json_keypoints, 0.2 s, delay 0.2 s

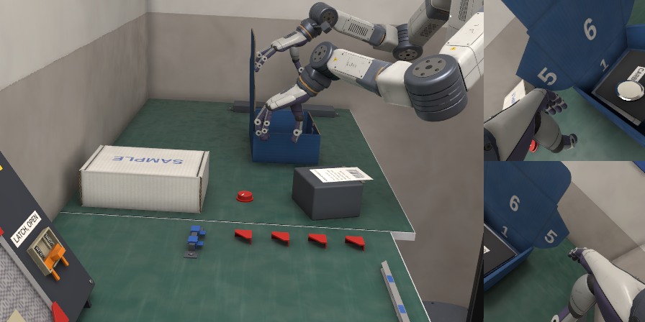R 545 -327 162, 14 3 -99, 97 22 14, 96, tips 15 -27 115, 21 120 116, 4 120 116, -13 121 112, -28 115 94. L 547 106 95, 0 0 -100, -97 23 0, 54, tips 15 -14 124, 21 -82 126, 4 -83 126, -12 -85 122, -27 -84 111. Camera 615 1524 520, 2 -94 -33, -100 -3 5
{"right": {"points": [528.9, -330.9, 280.5, 489.3, -339.4, 153.5, 601.3, -314.3, 169.9], "thumb": [15.2, -26.5, 114.8], "index": [20.8, 120.4, 115.6], "middle": [4.2, 120.3, 116.4], "ring": [-12.7, 121.3, 112.4], "little": [-27.7, 115.5, 93.8]}, "left": {"points": [546.9, 106.2, 214.8, 510.7, 114.4, 94.8, 583.0, 97.5, 94.8], "thumb": [15.4, -13.6, 124.5], "index": [21.2, -82.5, 125.5], "middle": [3.9, -83.3, 125.5], "ring": [-12.3, -85.5, 121.7], "little": [-26.7, -83.8, 110.6]}}

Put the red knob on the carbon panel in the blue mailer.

{"right": {"points": [529.0, -330.6, 280.2, 489.3, -339.2, 153.3, 601.4, -314.1, 169.6], "thumb": [15.3, -26.8, 114.7], "index": [20.6, 120.3, 115.4], "middle": [4.2, 120.9, 116.5], "ring": [-12.6, 120.6, 112.8], "little": [-28.0, 116.7, 92.7]}, "left": {"points": [585.6, 198.5, 197.9, 546.5, 208.0, 77.9, 624.4, 188.4, 77.8], "thumb": [15.3, -8.9, 124.6], "index": [21.2, -84.0, 125.6], "middle": [3.9, -84.3, 125.9], "ring": [-12.3, -85.3, 121.7], "little": [-27.7, -87.5, 109.4]}}
